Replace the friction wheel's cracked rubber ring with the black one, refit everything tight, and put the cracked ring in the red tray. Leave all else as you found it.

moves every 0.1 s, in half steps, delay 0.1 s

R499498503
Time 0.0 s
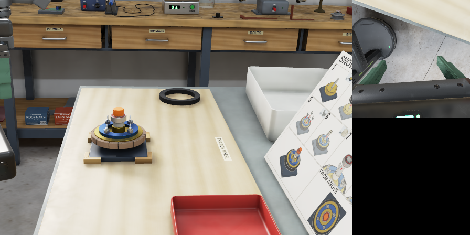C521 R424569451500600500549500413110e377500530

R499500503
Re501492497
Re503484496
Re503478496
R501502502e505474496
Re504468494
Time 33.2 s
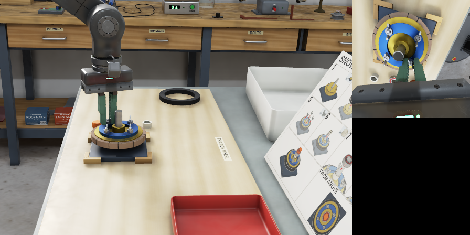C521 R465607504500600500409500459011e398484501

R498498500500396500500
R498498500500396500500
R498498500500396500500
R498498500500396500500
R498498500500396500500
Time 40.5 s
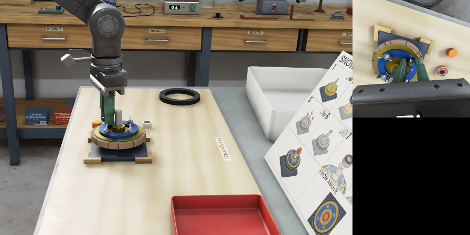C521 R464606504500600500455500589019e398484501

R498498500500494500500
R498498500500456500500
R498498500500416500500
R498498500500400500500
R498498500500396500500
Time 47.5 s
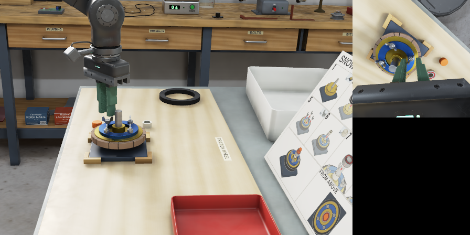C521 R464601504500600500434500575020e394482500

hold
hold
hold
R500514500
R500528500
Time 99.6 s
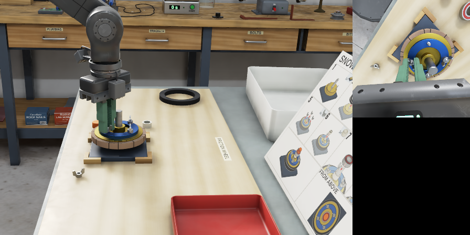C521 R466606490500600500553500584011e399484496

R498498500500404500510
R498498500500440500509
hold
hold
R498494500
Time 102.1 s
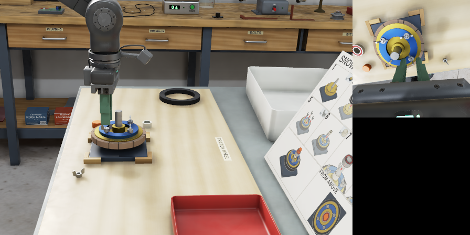C521 R466600490500600500491500400020e395482495

R498500500500602500500
R498500500500602500500
R498500500500604500500
R498498500500604498500
R498498500500604498500
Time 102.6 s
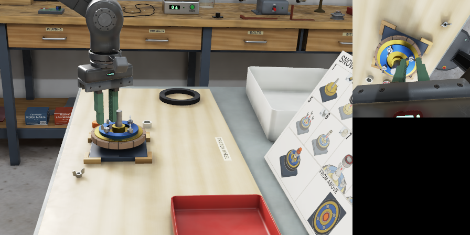C521 R466601490500600500412500452020e396482495

R498498502500602500500
R500498502500602500500
R500500500500604500500
R498500500500604498500
R498498500500602498500
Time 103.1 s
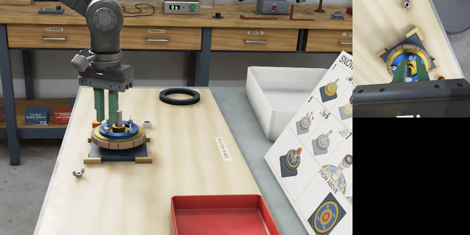C521 R466601490500600500411500546020e395482495

R498498500500602500500
R498498500500596500500
R498500500500560500500
R498498500500522500500
hold
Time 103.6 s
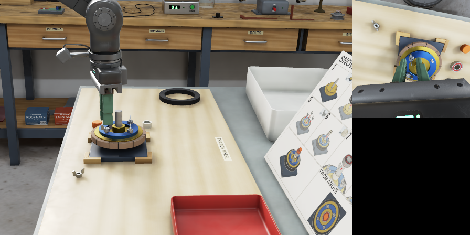C521 R466601490500600500466500594020e395482495

hold
R498516500
R496530499
R498526500
R498514500
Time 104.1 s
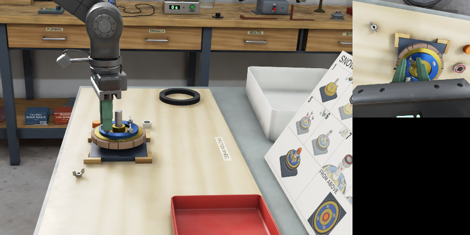C521 R466605490500600500467500594020e397483495

hold
hold
R498500500500500500480
hold
hold
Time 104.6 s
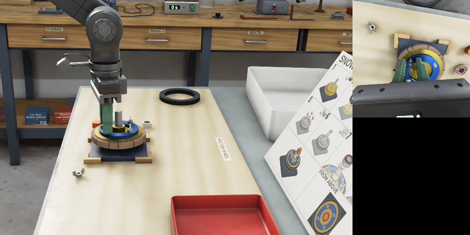C521 R466606490500600500467500594020e399484496

hold
R498498500
hold
R498498500500492498500
R498498500500454498500
R498498500500414500500
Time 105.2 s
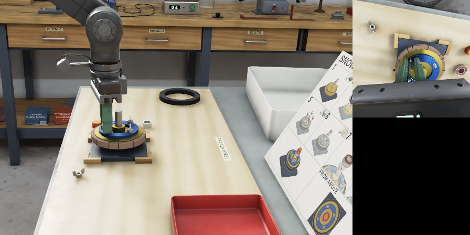C521 R466606490500600500466500594012e399484496

R498498500500396500500
R498498500500392500500
R498496500500392500500
R498496500500392500500
R498496502500392500500
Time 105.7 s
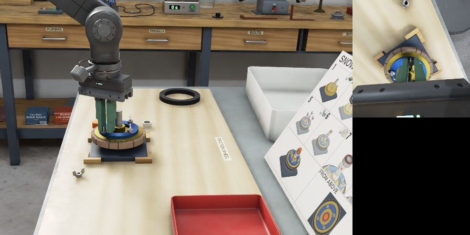C521 R466606490500600500404500528012e399484496

R498496502500394500500
R498496502500394500500
R498496502500392500500
R498496500500392500500
R496496499500392500500
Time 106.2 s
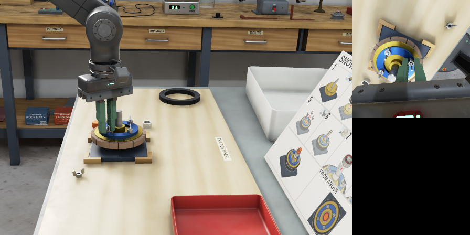C521 R466606490500600500419500441012e399484496

R496496499500392500500
R496496499500392500500
R496496499500392500500
R496496499500392500500
R496496499500392500500
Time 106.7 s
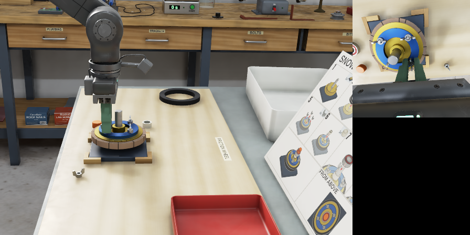C521 R466606490500600500518500402012e399484496

R496496499500392500500
R496496499500392500500
R496494499500392500500
R496494499500392500500
R496494499500392500500
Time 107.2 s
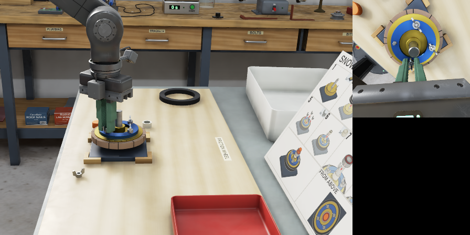C521 R466606490500600500593500464012e399484496

R498494500500392500500
R498494500500400500500
R498496500500438500500
hold
hold
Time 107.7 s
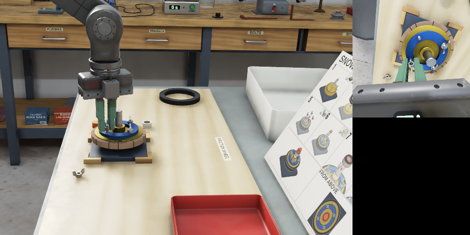C521 R466605490500600500588500548012e398483496

R498498500
R498496500
R498486500
R498472500
R498454498
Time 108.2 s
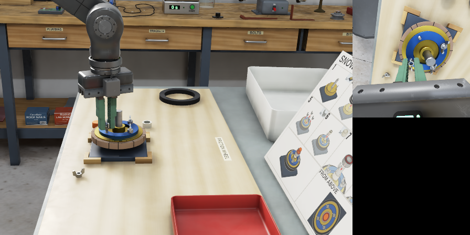C521 R466603490500600500587500549012e398483495

R497442493500506500500
R499448477500536500500
R500464459500568500500
R503482447500584500500
R503494446500590500500
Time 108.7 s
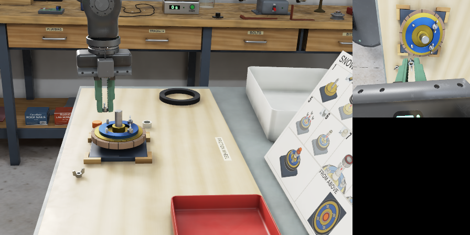C521 R466592484500600500599500516012e391480493

R503500446500590502500
R501502445498590502500
R501514445498590500500
R502528449500586500500
R500556461500566500500
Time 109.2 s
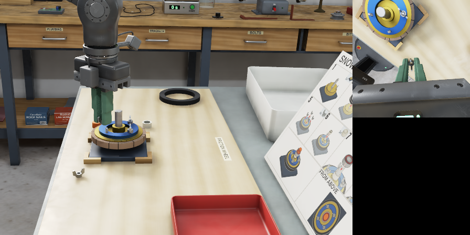C521 R467594469500600500577500436012e393481488

R501582476498542500500
R500592490498520500500
R498588498
R496568499
R498546500
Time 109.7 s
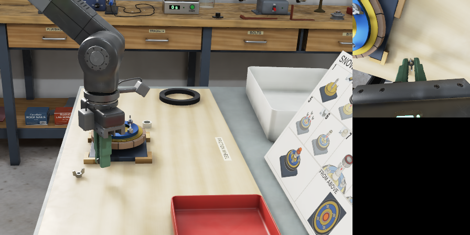C521 R468616464499600500557500418012e408488485

R498524502
R498508502
hold
R498500500
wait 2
R500500500500500500510
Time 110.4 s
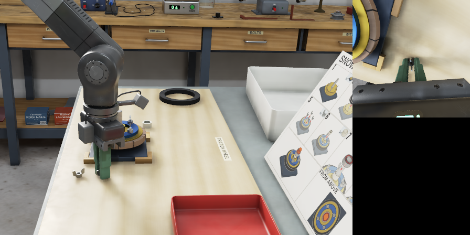C521 R468621464499600500557500418012e412491485

R500500500500500500508
hold
hold
hold
hold
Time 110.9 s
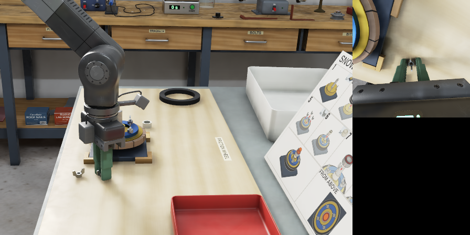C521 R468621464499600500557500418020e412491484

R498498502
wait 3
R498488500
R498478500
R498474500
R498470500
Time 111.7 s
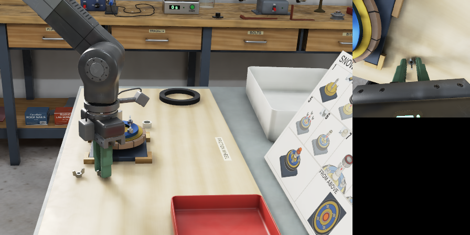C521 R468619464499600500557500418020e411490485

R498452502
R498432502500504500500
R500412508500518500500
R505408515500540500500
R509428526500566500500
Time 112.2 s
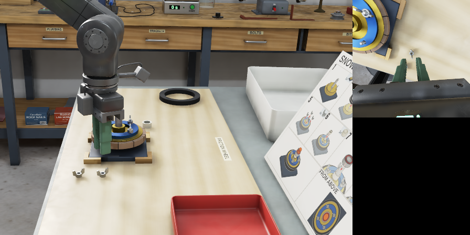C521 R468603465500600500552500415020e401484486

R513456535500588500500
R516478540500598500500
R514490540500600500500
R515498538500600500500
R515500538500600500500
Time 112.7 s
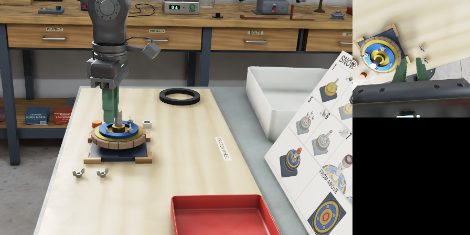C521 R472592474500600500475500403020e396482489

R515500538502600498500
R515498538500600498500
R513498537500600500500
R512500539500600500500
R515508538500598498500
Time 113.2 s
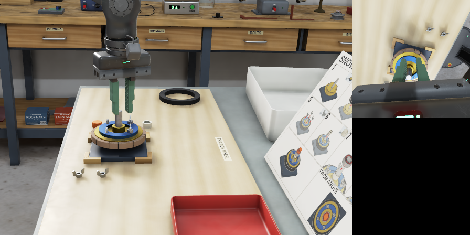C521 R476592483500600500411500455020e399483493

R513518533500590498500
R508538522502560500500
R502550509502526500500
R500534502
R498510500
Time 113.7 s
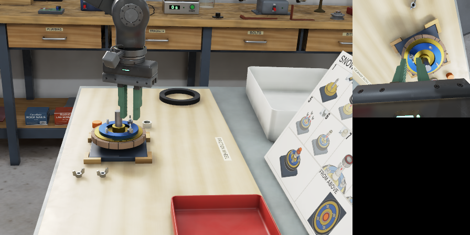C521 R479598492500600500403500526020e405486496

hold
hold
R498516500
R498530500498502500500
R498528500
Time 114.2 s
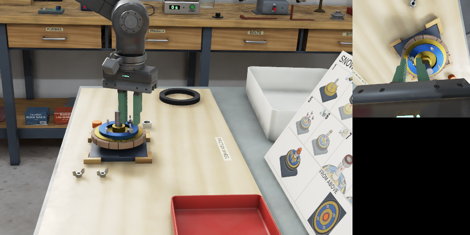C521 R479602492500600501404500527020e406487496

R498514500500500498500
R498504500
hold
hold
R498500500500500500480
hold
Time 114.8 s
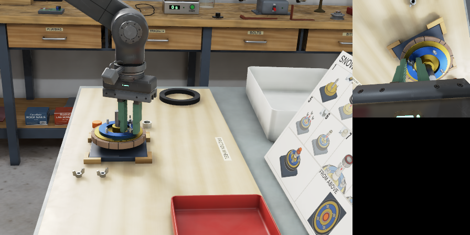C521 R479607492500600500404500528020e408488497

hold
hold
hold
hold
R498498500500476500500
R498498500500432500500
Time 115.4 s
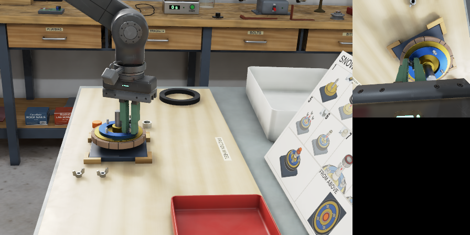C521 R479607492500600500404500528011e408488497

R498498502500400500500
R498498502500390500500
R498498502500390500500
R498498502500390500500
R496498499500390500500
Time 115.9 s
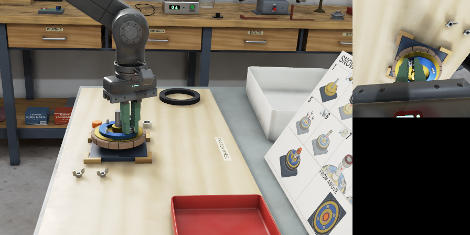C521 R479607492500600500416500446011e408488497

R496498499500390500500
R496498499500390500500
R496498499500390500500
R496498499500392500500
R496498499500392500500
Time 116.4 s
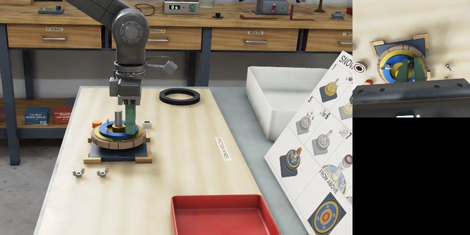C521 R479607492500600500504500400011e408488497

R496498499500390500500
R496498499500390500500
R496498497500390500500
R496498497500390500500
R496498497500390500500
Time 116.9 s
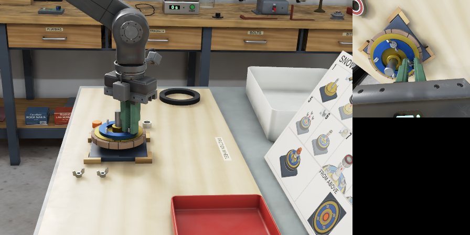C521 R479607492500600500588500453011e408488497

R496498497500390500500
R496498497500390500500
R498498498500390500500
R498498498498390500500
R498498498498390500500
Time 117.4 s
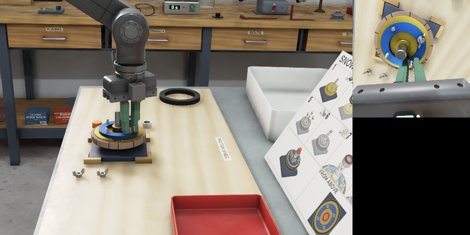C521 R479607492500600500586500552011e408488497

R498498498500390500500
R498498498500390500500
R498498498500416500510
R500498498500460500509
hold
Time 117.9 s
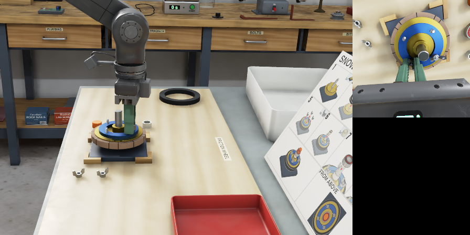C521 R479607492500600500506500600011e408488497

hold
R500498498500500498500
R498498500
R496488501500504500500
R496468501500512500500
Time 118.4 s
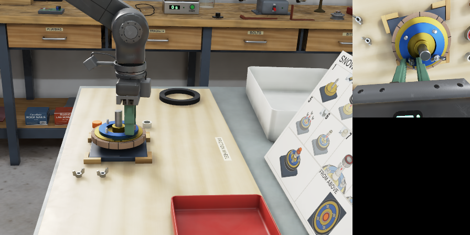C521 R479606492500600500502500600020e408488497

R498466500500536500500
R498482500500572500500
R500496500500596500500
R500498500500602500500
R498498500500604500500
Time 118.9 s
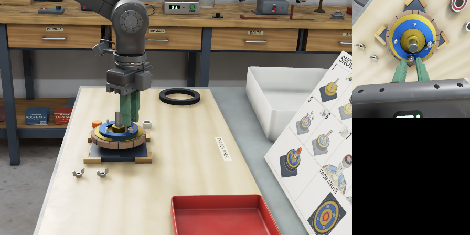C521 R479601492500600500556500583020e405487496

R496500499500604500500
R496500499500602500500
R498498500500602500500
R498498500500604500500
R498498500500604500500
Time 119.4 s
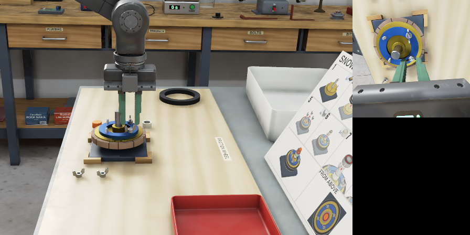C521 R479601492500600500600500500020e405487496

R498498500500604500500
R498498500500602500500
R498500500500602500500
R498500500500604500500
R498498500500604500500
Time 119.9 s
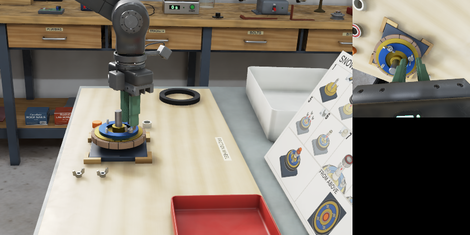C521 R479601492500600500556500417020e405487496

R498498502500602500500
R498498502500602500500
R498498500500604500500
R498498500500604500500
R498500500500604500500
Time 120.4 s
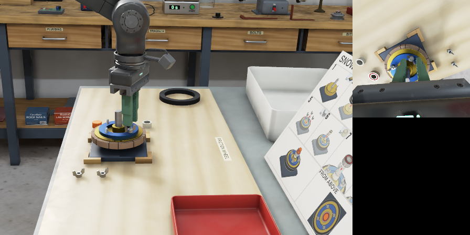C521 R479601492500600500462500408020e405487496

R498500500500602498500
R498498500500602498500
R496498499500604500500
R498498500500604500500
R498498500500602500500
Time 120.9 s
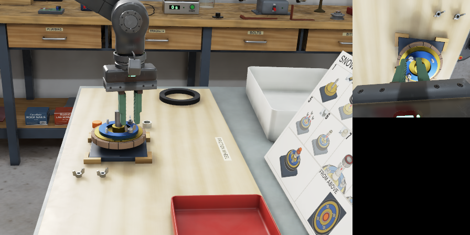C521 R479601492500600500402500480020e405487496

R498498500500602498500
R498498500500604498500
R498498500500604500500
R498500500500604500500
R498500500500604500500
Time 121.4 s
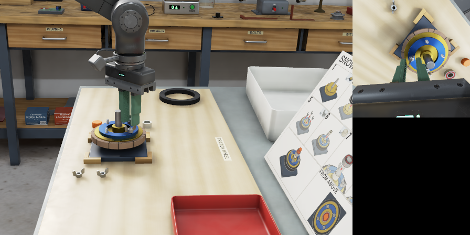C521 R479601492500600500429500570020e405487496

R498498500500580500500
R498498500500538500500
hold
hold
R498514500
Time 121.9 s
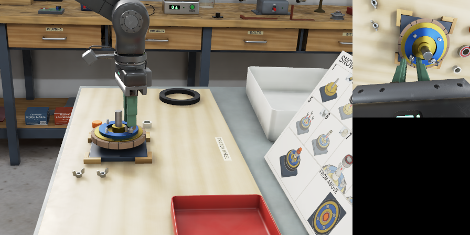C521 R479601492500600500468500595020e405487496

R498526500
R498524500
R498512502
R498504502
hold
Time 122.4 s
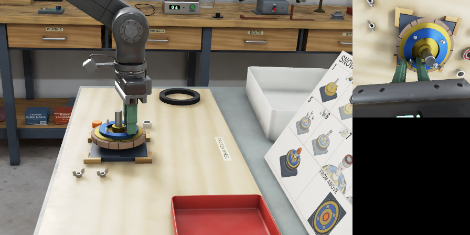C521 R479606492500600500467500594020e408488497

R498500500500500500480
hold
hold
hold
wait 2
R498498500500492498500
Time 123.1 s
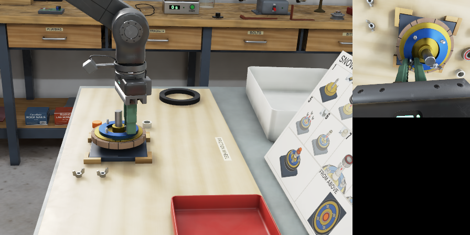C521 R479607492500600500467500594012e408488497

R498498500500456500500
R498498500500418500500
R498498500500400500500
R498498500500396500500
R498498500500394500500
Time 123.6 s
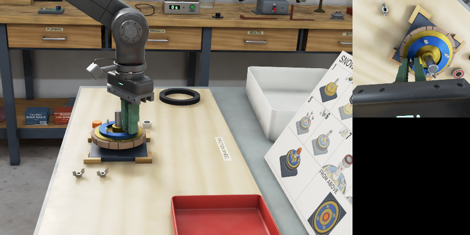C521 R479607492500600500432500573012e408488497

R498498500500394500500
R498498500500396500500
R498498500500396500500
R498498500500396500500
R498498500500396500500
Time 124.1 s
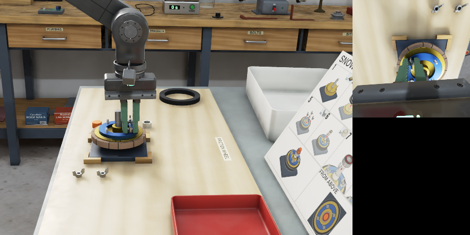C521 R479606492500600500404500473012e408488497

R498498500500396500500
R496498499500394500500
R496498499500394500500
R496498499500396500500
R496498499500396500500
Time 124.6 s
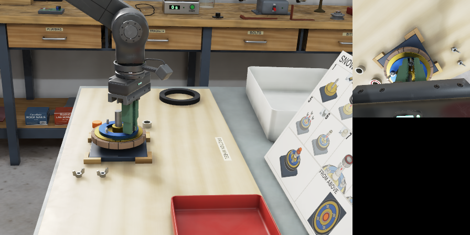C521 R479606492500600500470500405012e408488497

R496498499500396500500
R496498499500396500500
R496498499500396500500
R496498499500394500500
R496498499500394500500
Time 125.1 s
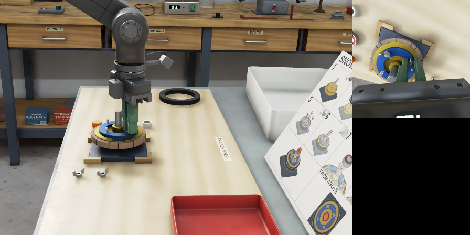C521 R479606492500600500563500422012e408488497

R496498499500396500500
R496498499500396500500
R496498499498396500500
R496498499498396500500
R498498500500396500500
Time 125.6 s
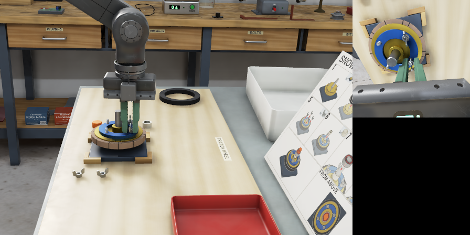C521 R479606492500600500600500500012e408488497

R498498500500394500500
R498498500500394500500
R498498500500396500500
R498496500500396500500
R498496500500402500510
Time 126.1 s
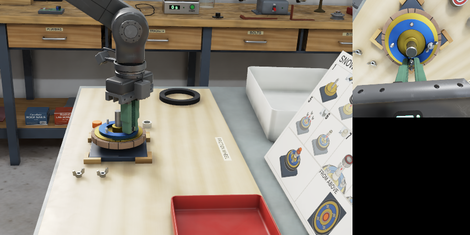C521 R479606492500600500546500589012e408488497

R498498500500440500508
R498498500500480500500
R498498500500496500500
hold
R498498500
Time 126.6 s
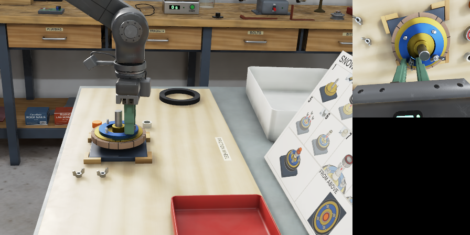C521 R479606492500600500501500600020e408488497

R498494500500502500500
R498478500500508500500
R498464500500522500500
R498472500500554500500
R498490500500586500500
